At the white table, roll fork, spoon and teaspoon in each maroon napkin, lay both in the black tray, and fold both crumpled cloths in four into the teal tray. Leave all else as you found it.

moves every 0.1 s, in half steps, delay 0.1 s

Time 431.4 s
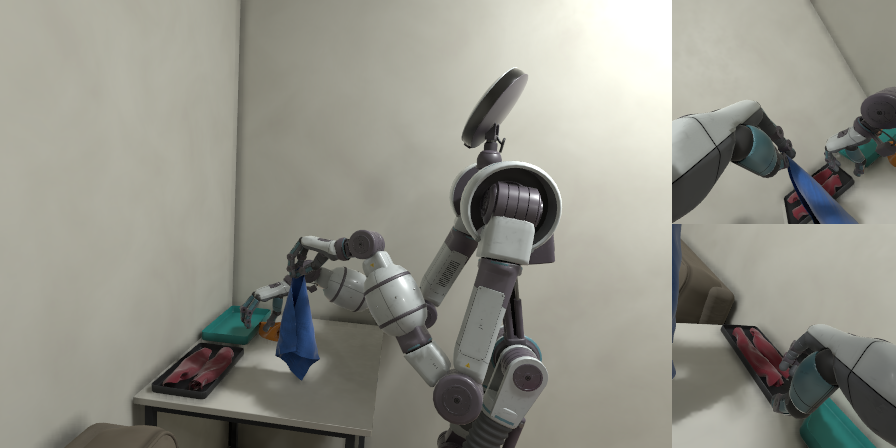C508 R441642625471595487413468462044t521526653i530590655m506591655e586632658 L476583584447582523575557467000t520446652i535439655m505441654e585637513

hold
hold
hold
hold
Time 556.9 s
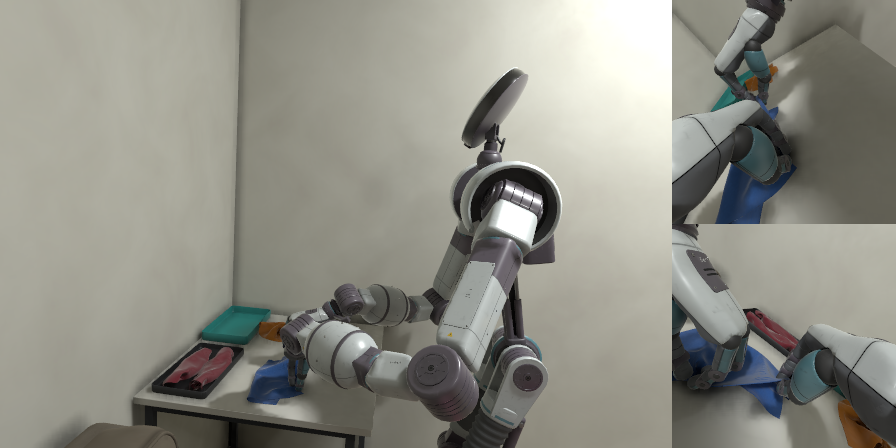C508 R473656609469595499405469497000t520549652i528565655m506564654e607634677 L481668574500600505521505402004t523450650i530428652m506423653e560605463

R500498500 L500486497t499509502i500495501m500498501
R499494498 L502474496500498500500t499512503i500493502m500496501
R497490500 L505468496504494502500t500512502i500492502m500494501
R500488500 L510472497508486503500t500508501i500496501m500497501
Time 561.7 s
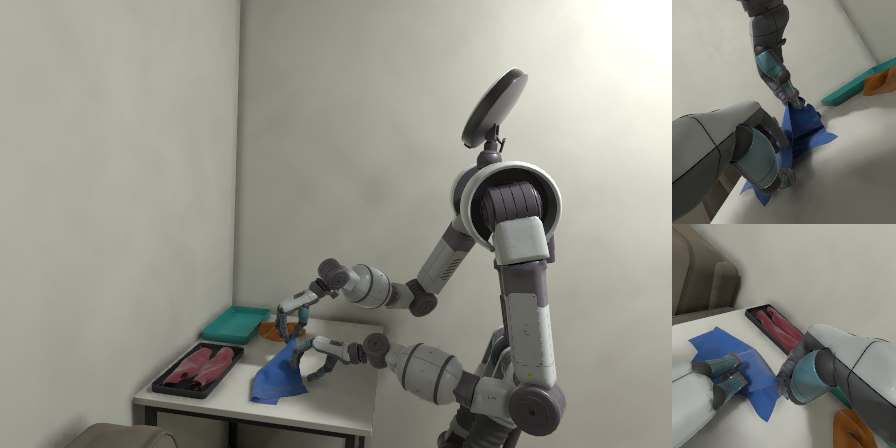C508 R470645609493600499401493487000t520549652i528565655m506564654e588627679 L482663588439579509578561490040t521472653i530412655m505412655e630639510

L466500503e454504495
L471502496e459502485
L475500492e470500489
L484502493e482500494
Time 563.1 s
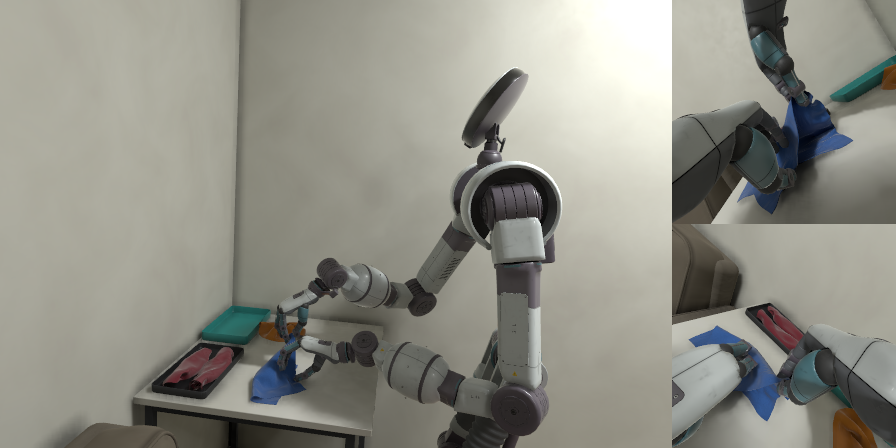C508 R470645608493600499401493487000t520549652i528565655m506564654e588627679 L475663587439579508579561491040t521472653i530412655m505412655e621639509

hold
L501498502t500503500i500498500m500497500
L503496503500500503500t500502500m500498500
L503496503t500504500i500496500m500496500
L503498503t501501500i500499500m500499500
L501496502501498502500t501504500i500496500m500496500
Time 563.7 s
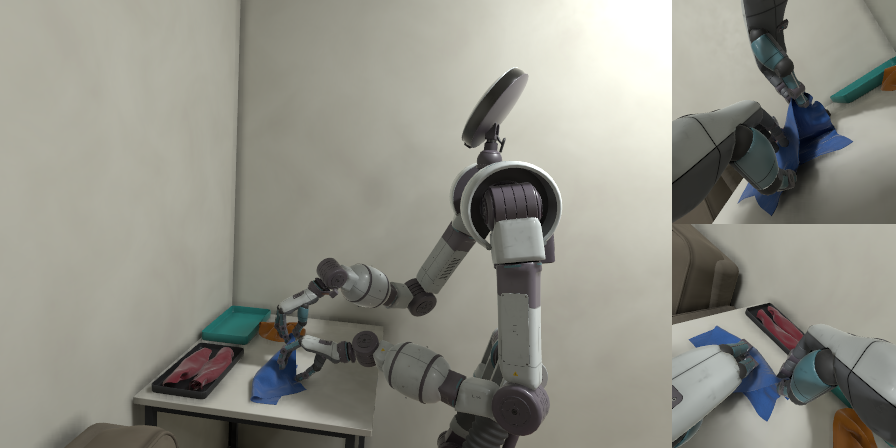C508 R470645609493600499401493487000t520549652i528565655m506564654e588627679 L475662587438578507578562491045t521475653i530409655m505409655e622639509

L501496502500500503500t500501500i500499500m500499500
L501496502500500503500t500505500i500496500m500496500
L501496502500500503500t500501500i500499500m500499500
L503498503t500504500i500496500m500496500e498500494
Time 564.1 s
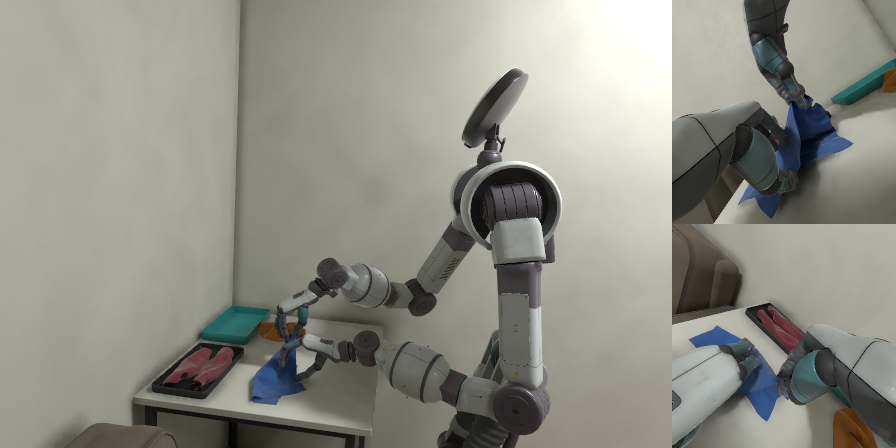C508 R470645609493600499401493487000t520549652i528565655m506564654e588627679 L476661588437577507577563491051t521478653i530406655m505406655e623639511

L503498503500500503500t500501500i500499500m500499500e491498484
L501498502t500504500i500496500m500496500
L501496502500500503500t500501500i500499500m500499500
L503496503t500504500i500496500m500496500
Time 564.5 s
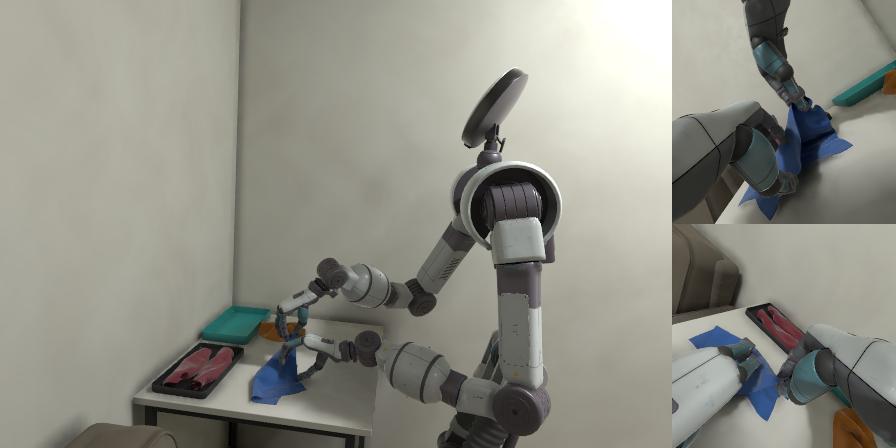C508 R470645608493600499401493487000t520549652i528565655m506564654e588627679 L476661588436576507576565491057t521480653i530404655m505403655e622639509

L503496503501500502500t500501500i500499500m501499500
L503496503503500503500t500505500i500496500m501496500
L501498502t500507500i500494500m500494500
Li500493500
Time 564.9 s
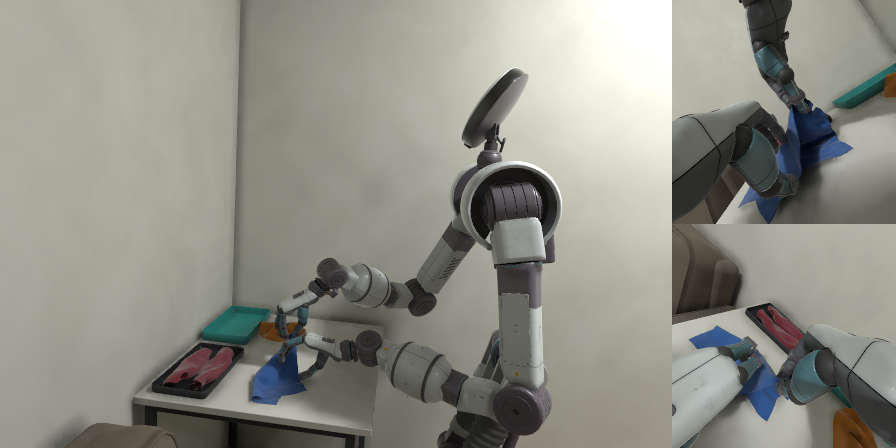C508 R470645609493600499401493487000t520549652i528565655m506564654e588627679 L476660589434575508575566492063t521483653i530401655m506400655e624639510

L500500500498500501500
hold
L501500502
hold
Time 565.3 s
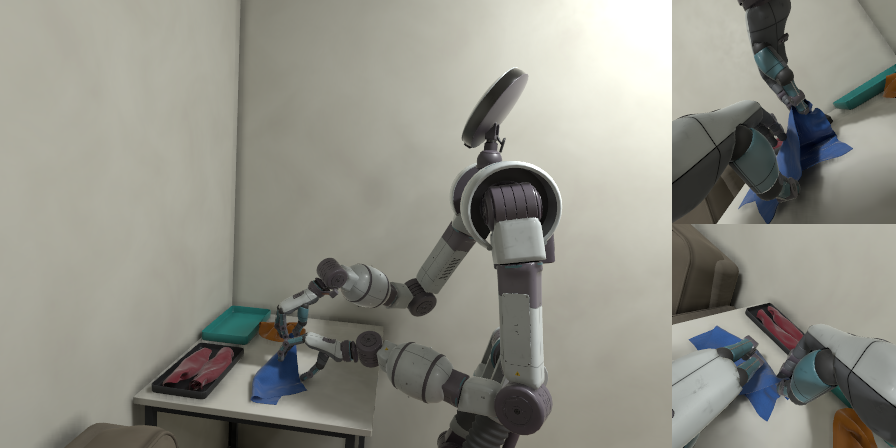C508 R470645609493600499401493487000t520549652i528565655m506564654e588627679 L477660589434575507574567492074t521489653i530395655m506395655e624639510

hold
L502494496500504497500t500499500i500502500m500501500
L506488492500508497500t500496500m500502500
L509482489499512496500i500505500m500504500
L511482488499516493500i500501500m500501500
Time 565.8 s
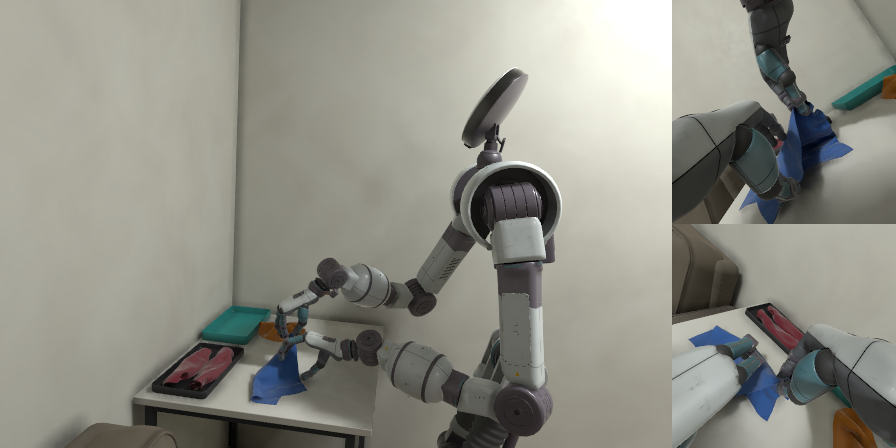C508 R470645609493600499401493487000t520549652i528565655m506564654e588627679 L478658588435576510575566489070t521487653i530396655m506396655e621638504

L508484488499518493500t501492500i500504500m500503499
L508488488499518493500t500498500i500502500m500503500
L507494486498516491500t500496500i500505500m500505500
L502494487498516491500t500497500i500506500m500506500
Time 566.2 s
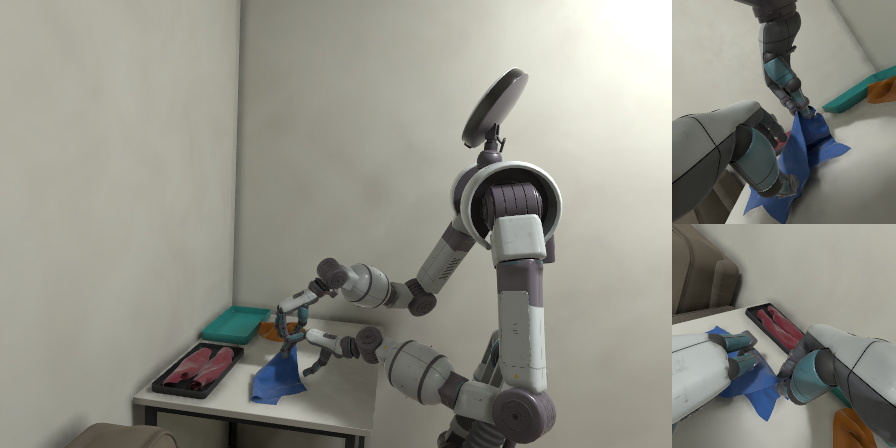C508 R470645608493600499401493487000t520549652i528565655m506564654e588627679 L480655586441579516576562479061t522482653i530400655m506400654e613633487

L501498489497518490500m500505500
L501500489497518490500t500495500i500506500m500506500
L500500487495518491500t500493500i500505500m500505500
L500502487494518490500t500495500i500506500m500506500
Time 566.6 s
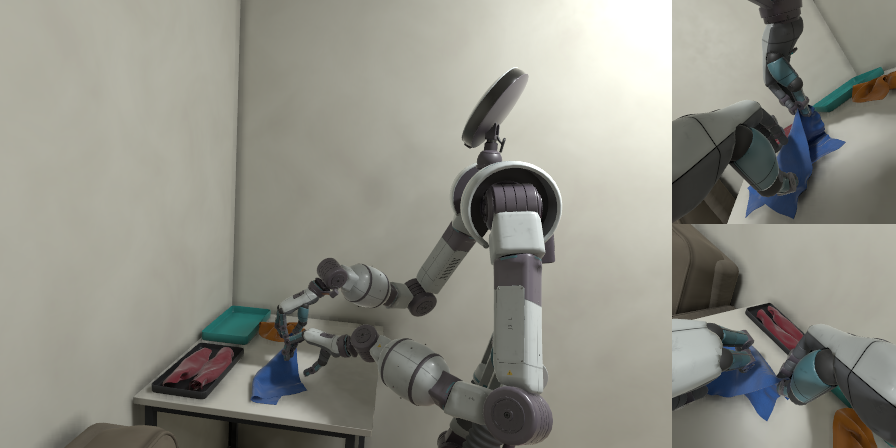C508 R470645608493600499401493487000t520549652i528565655m506564654e588627679 L480655584448583521577556468051t522478653i530407655m506407655e602626473

L498502488495520488500t500494500i500506500m500505500
L497504487495520488500i500506500m500506500
L495506485497518490500t500494500i500506500m500505500
L497508487497518490500i500506500m500505500
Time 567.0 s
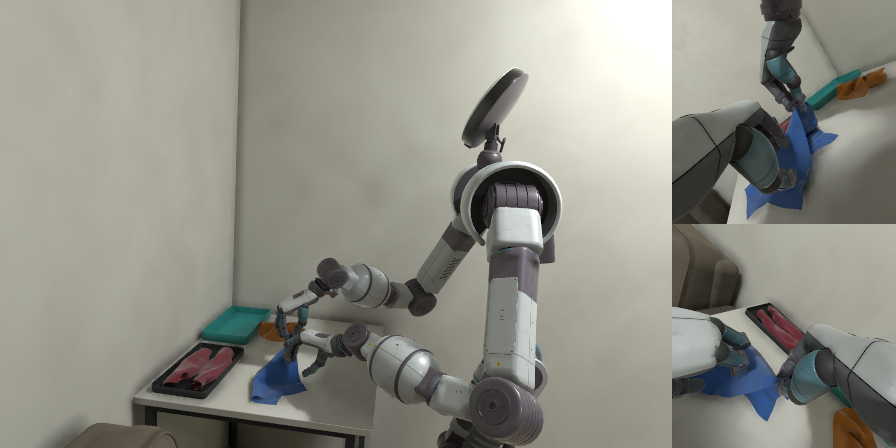C508 R470645609493600499401493487000t520549652i528565655m506564654e588627679 L480656581457587524575549456037t522471653i530414655m506414655e589615461

L498510488497518490500t500493500i500506500m500505500
L497510487495516491500t500496500i500506500m500505500
L498510488495512491500t500496500i500505500m500505500
L498508491496508493500t499496500m500505500
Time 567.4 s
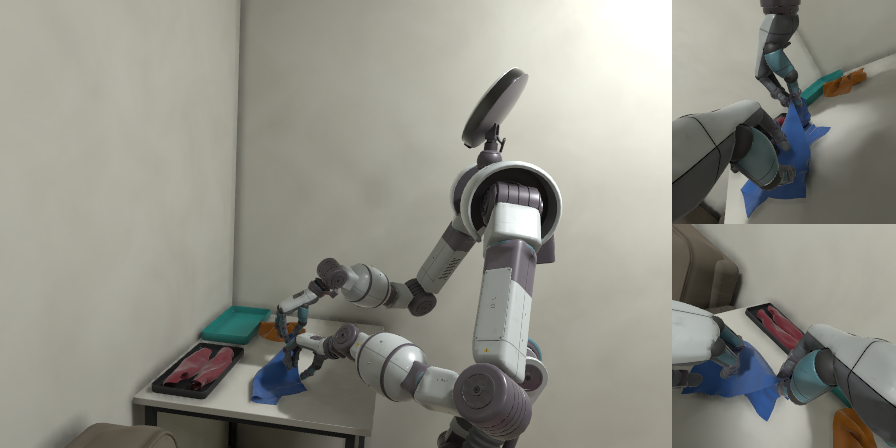C508 R470645608493600499401493487000t520549652i528565655m506564654e588627679 L480658579466591525572542445024t522465653i530422655m506420655e579606454

L499514496
L500520500502502499500t500499500i500502500m500501500
L501524502t501495499i500504499m500502499
L500522500t501500500i500501500m500501500
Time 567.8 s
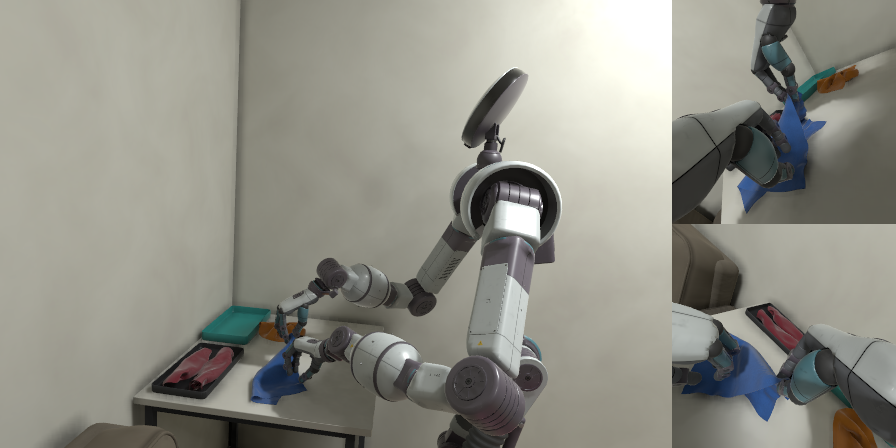C508 R470645608493600499401493487000t520549652i528565655m506564654e588627679 L480661578469591526572541443018t521462653i530424655m506424655e578605454

L500516500t500499500i500499500m501500500
L500506500m500499500
hold
hold
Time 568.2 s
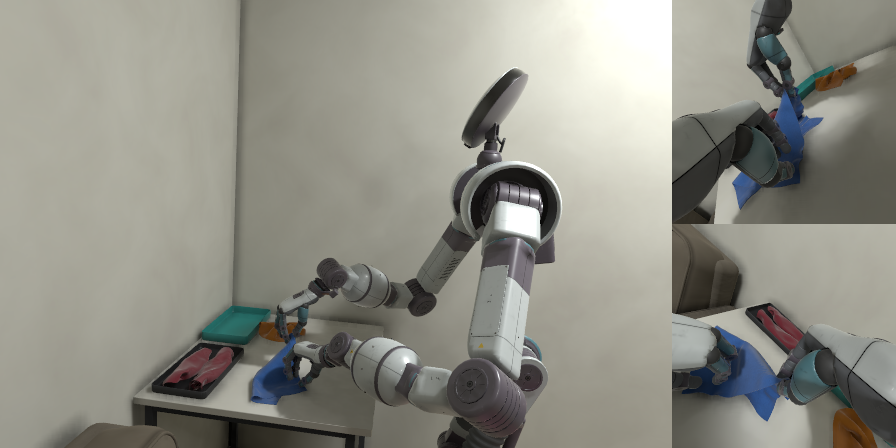C508 R470645609493600499401493487000t520549652i528565655m506564654e588627679 L480664578469591526572541443017t522461653i530424655m506424654e579606454

L500502500
L500506500
L500508500
L500508500
hold
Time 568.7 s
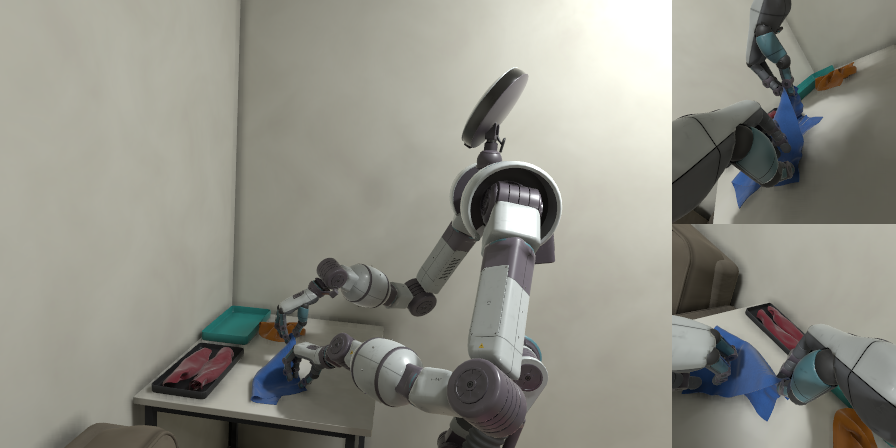C508 R470645609493600499401493487000t520549652i528565655m506564654e588627679 L480665578469591526572541443017t522461653i530424655m506424654e579607455

hold
hold
L500502500
L500504500
hold
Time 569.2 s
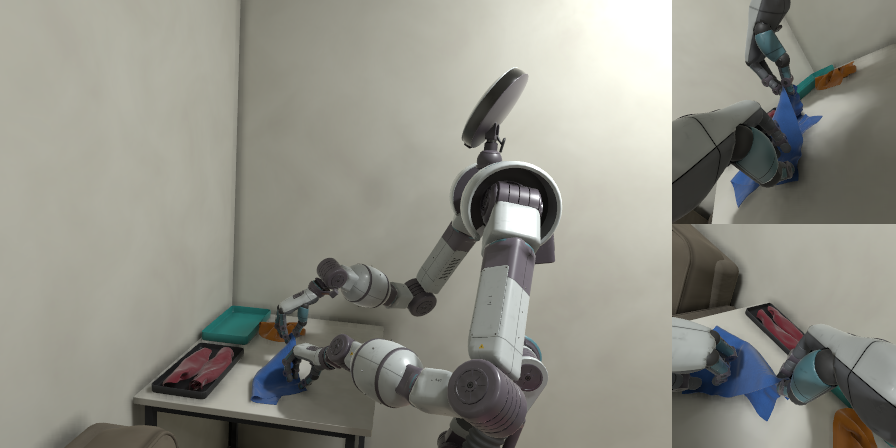C508 R470645609493600499401493487000t520549652i528565655m506564654e588627679 L480666578469591526572541443016t522460653i530424655m506424654e579607455

hold
R500502500500500503500 L499502496
R500506500499500508500 L498502491
R501510502499502511500 L498502486
R501514502498502513500 L499502483
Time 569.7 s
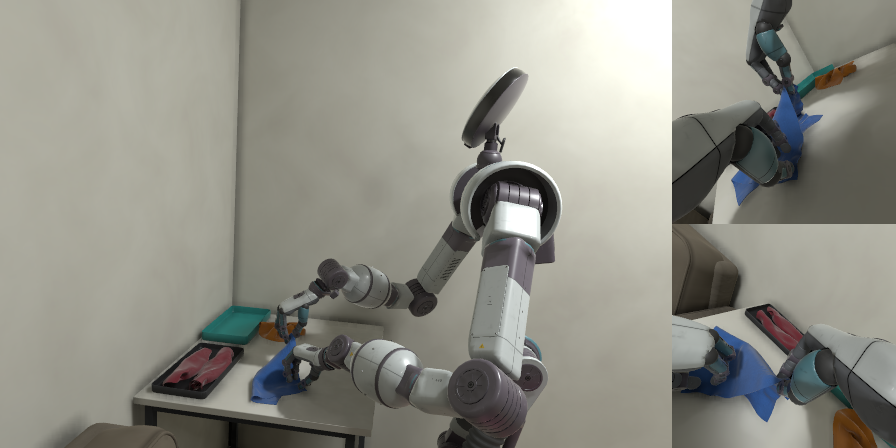C508 R470646609489599499401489487000t520549652i528565655m506564654e591628680 L480666577469591526572541443015t522459653i530424655m506424654e580606454

R501516502499502514500 L497502481t499502501
R501518502499502514500 L496502483
R503520503499502514500 L496502483t499503501
R501520504499504514500 L497502481
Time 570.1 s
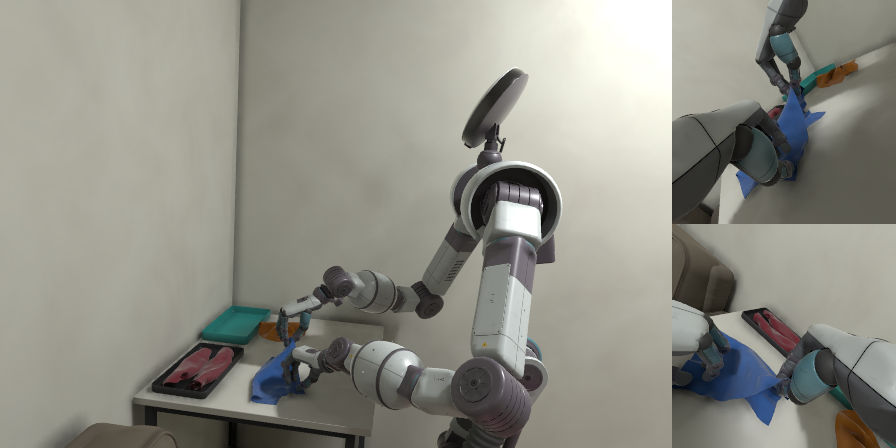C508 R470649609480598498403480488000t520549652i528565655m506564654e597630680 L480666573469591526572541443015t522458653i530424655m506424654e580604451

R503522503499504514500 L497502481
R501522502499502514500 L496502483t499504501
R503526503499502514500 L496502483
R503526503499502514500 L494502484t499505501
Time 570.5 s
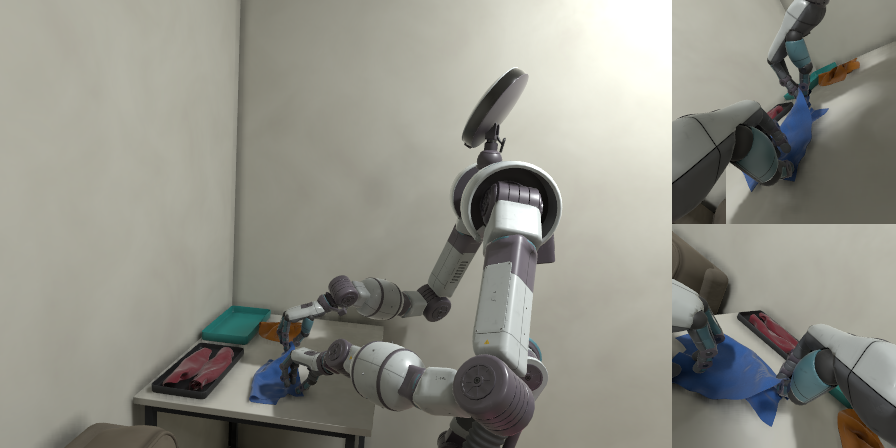C508 R470653610471596498405471491000t520549652i528565655m506564654e604632679 L479666570469591526572541443015t522459653i530424655m506424654e580602449

R503528503497502515500 L493502482
R503526503497502515500 L491502484
R503528503499502514500 L489502483t499505501
R503528503499502514500 L489502483
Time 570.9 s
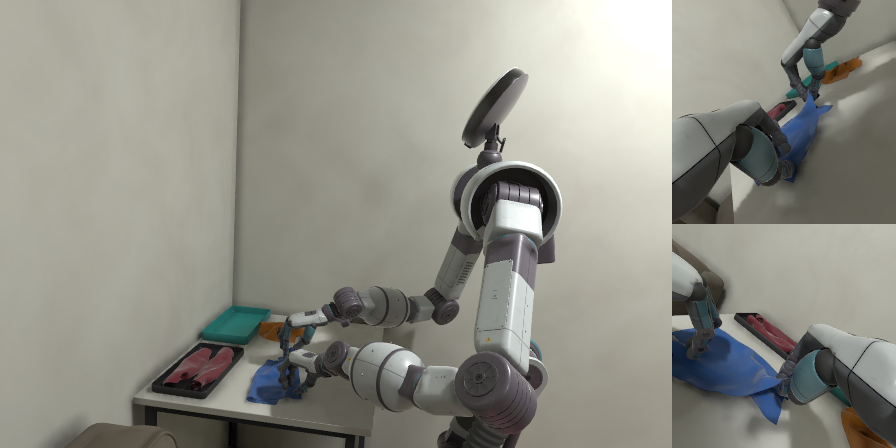C508 R470660610460592497409460493000t520549652i528565655m506564654e612634677 L477666566469591526572541443016t522460653i530424655m506424654e580599447

R503528503e527508488 L489504483
R504528502501502504500e518504493 L490504488
R504524502 L491504489
R503520500 L494504492
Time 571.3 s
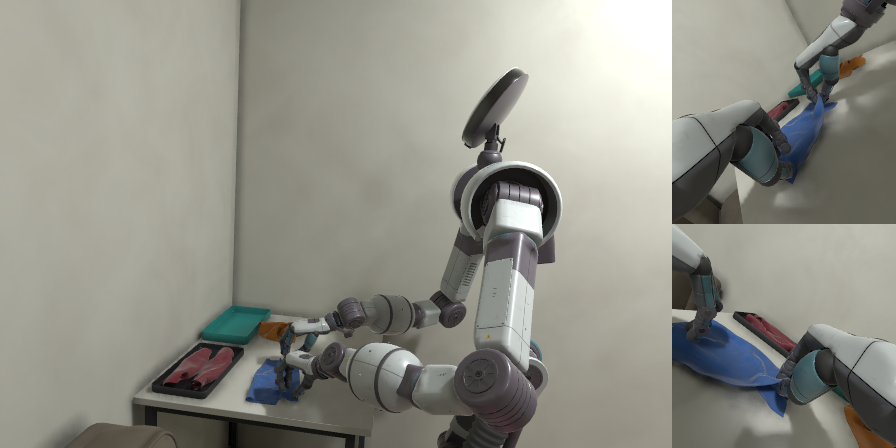C508 R471665611456590498410456494000t520549652i528565655m506564654e617635675 L475666563469591526572541443017t522461654i530424655m506424654e579598446

R501512502 L496504495t498504500
R500504500
hold
hold
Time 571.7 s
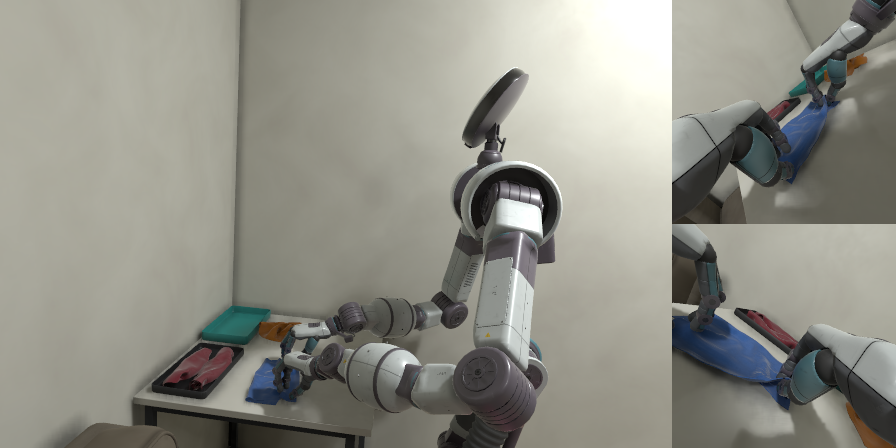C508 R471667611456590498410456494000t520549652i528565655m506564654e617636675 L475666563469591526572541443017t521461653i530424655m506424654e579597446

R498504501
R498508501
R500508500 Lt499503501
hold
hold
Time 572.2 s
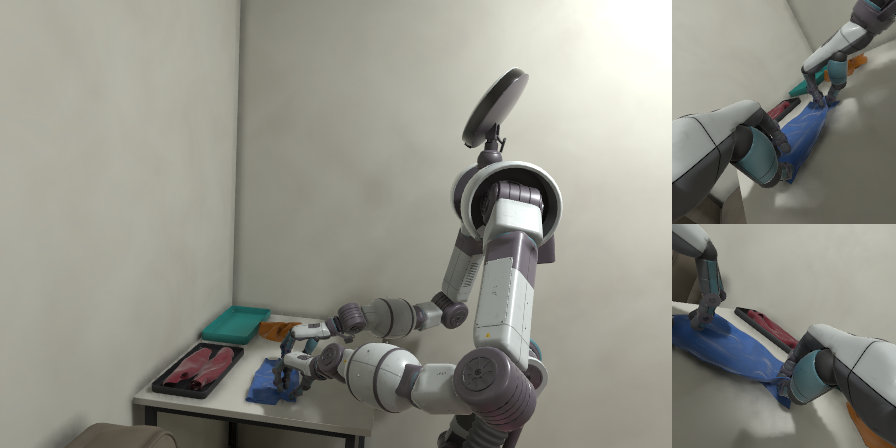C508 R471667611456590498410456494000t520549652i527565655m506564654e617636674 L475666563469591526572541443017t521461653i530424655m506424654e579597446

hold
L496504498t500503501
L490504498
L485504495
L482502494
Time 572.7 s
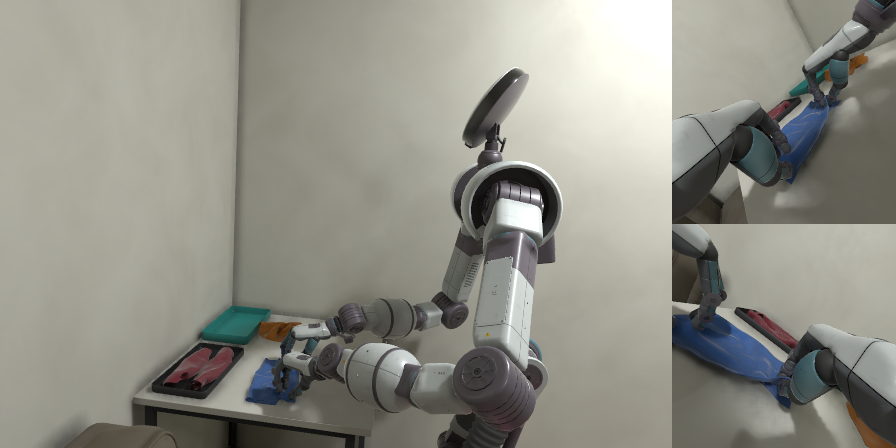C508 R471667611456590498410456494000t520549652i527565655m506564654e617636674 L473666562469591526572541443016t522460653i530424655m506424654e578597446

L480502496
L480502496
L480502496
L480502498
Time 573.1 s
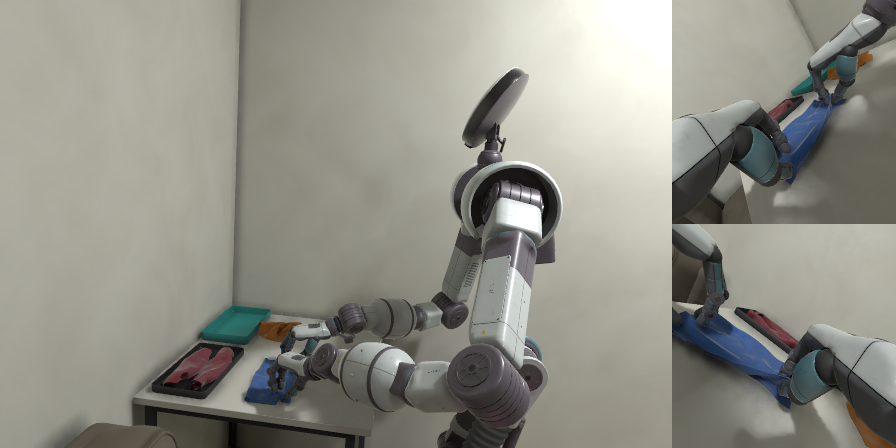C508 R471667611456590498410456494000t520549652i527565655m506564654e617636674 L470665561469591526572541443017t521461654i530424655m506424654e575596446

L482502500
L480502498
L480502498t499502500
L480502498
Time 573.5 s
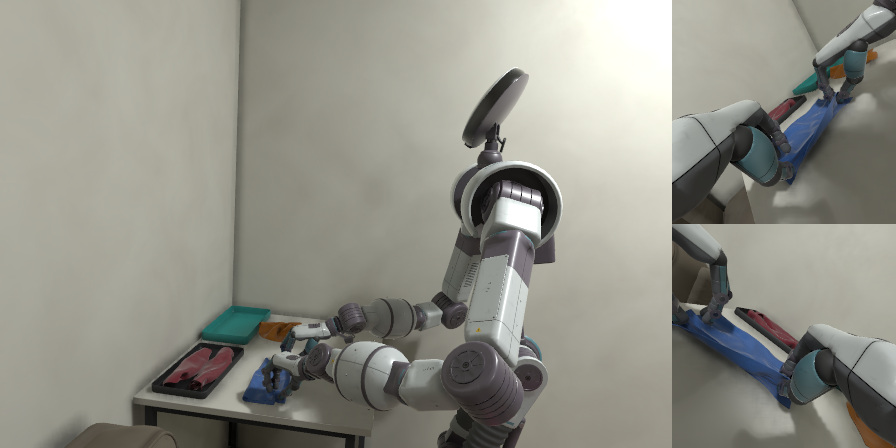C508 R471667611456590498410456494000t520549652i527565655m506564654e617636674 L466665561469591526572541443017t521461654i530424655m506424654e572595447

L483502501
L483500501t499501500
L487500500
L490500501
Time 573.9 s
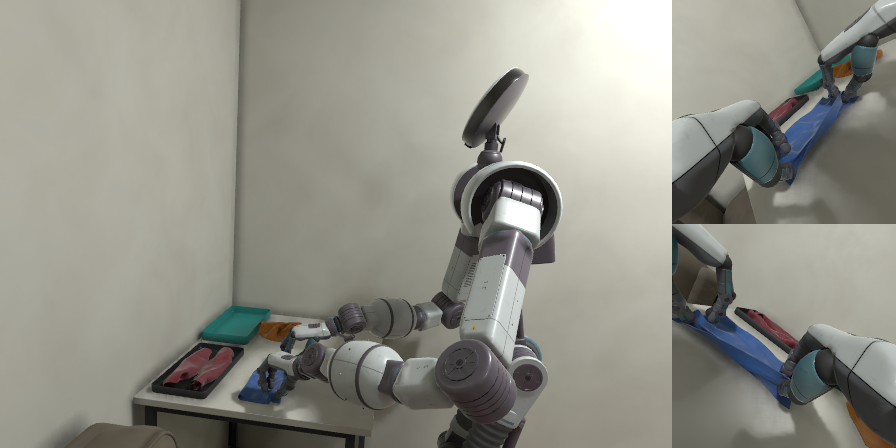C508 R471667611456590498410456494000t520549652i527565655m506564654e617636674 L463665561469591526572541443018t521462653i530424655m506424654e570595447

L493500501
Lt499500500
hold
Lt500499500
hold
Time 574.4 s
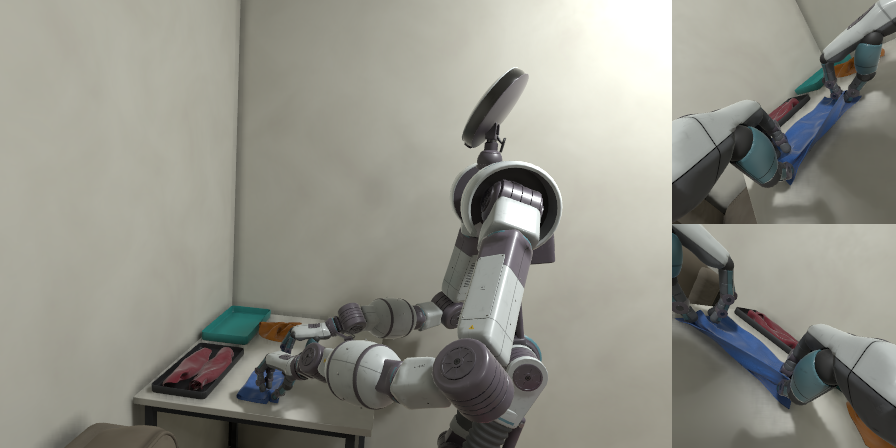C508 R471667611456590498410456494000t520549652i527565655m506564654e617636674 L462665561469591526572541443017t521461653i530424655m506424654e569595448

L507502499t501499500
L512502498
L516504497
L516504497
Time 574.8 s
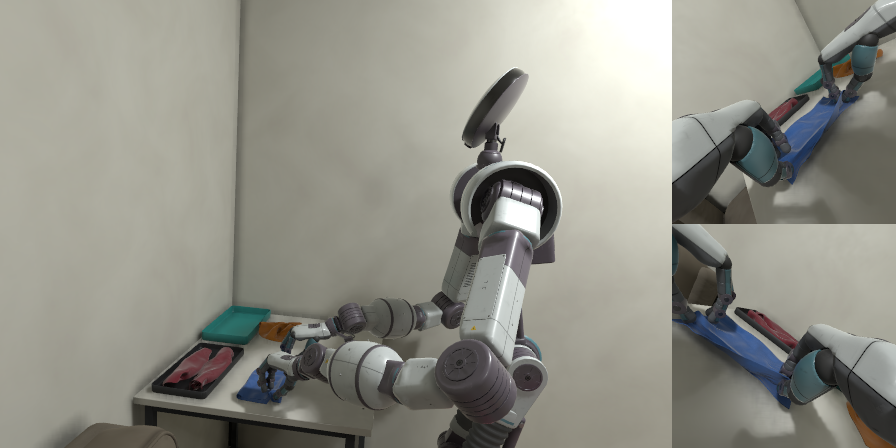C508 R471667611456590498410456494000t520549652i527565655m506564654e617636674 L464665561468591526572541443016t521460653i530424655m506424654e571595447

L517504499
L516502497e506496492
L517502496e506496492
L519502497e510498494
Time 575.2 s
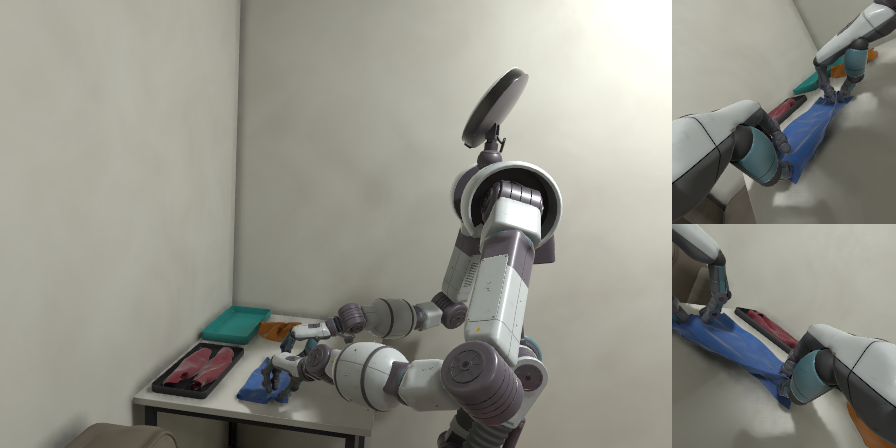C508 R471667611456590498410456494000t520549652i527565655m506564654e617636675 L468666560468591526572541443015t521459653i530424655m506424654e573594445

L517502499t500502500e515502495
L514500498
L512486498
L507470496t500502501
